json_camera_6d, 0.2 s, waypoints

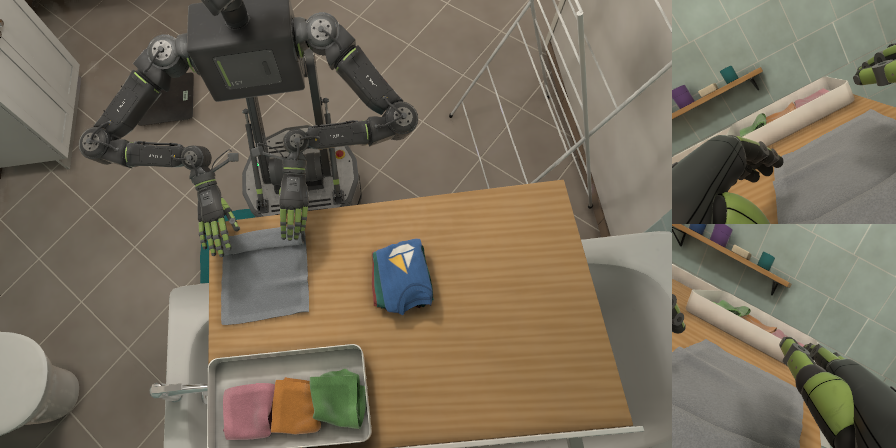R -289 19 1463, 37 69 63, 5 66 -75, 30, tips 57 102 75, 27 142 98, 4 153 102, -18 145 98, -40 123 85. L -137 -7 1454, -9 74 66, -4 -67 74, 96, tips 15 12 123, 21 -106 124, 4 -106 126, -13 -107 122, -28 -105 102. Base. Camera 2248, -11 -37 -92
{"right": {"position": [-0.289, 0.019, 1.463], "rotation": [0.929, -0.304, -0.210, 0.046, 0.660, -0.750], "gripper": 0.030, "thumb": [0.057, 0.102, 0.075], "index": [0.027, 0.142, 0.098], "middle": [0.004, 0.153, 0.102], "ring": [-0.018, 0.145, 0.098], "little": [-0.040, 0.123, 0.085]}, "left": {"position": [-0.137, -0.007, 1.454], "rotation": [-0.995, -0.043, -0.094, -0.042, -0.667, 0.744], "gripper": 0.096, "thumb": [0.015, 0.012, 0.123], "index": [0.021, -0.106, 0.124], "middle": [0.004, -0.106, 0.126], "ring": [-0.013, -0.107, 0.122], "little": [-0.028, -0.105, 0.102]}, "base": [0.000, 0.000, 0.000]}

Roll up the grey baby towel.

{"right": {"position": [-0.289, 0.019, 1.463], "rotation": [0.929, -0.304, -0.210, 0.046, 0.660, -0.749], "gripper": 0.060, "thumb": [0.071, 0.040, 0.113], "index": [0.023, 0.118, 0.118], "middle": [0.004, 0.129, 0.120], "ring": [-0.015, 0.127, 0.113], "little": [-0.036, 0.117, 0.093]}, "left": {"position": [-0.137, -0.007, 1.454], "rotation": [-0.995, -0.043, -0.094, -0.042, -0.667, 0.744], "gripper": 0.096, "thumb": [0.015, 0.012, 0.124], "index": [0.021, -0.106, 0.124], "middle": [0.004, -0.106, 0.126], "ring": [-0.013, -0.107, 0.122], "little": [-0.028, -0.105, 0.102]}, "base": [0.000, 0.000, 0.000]}
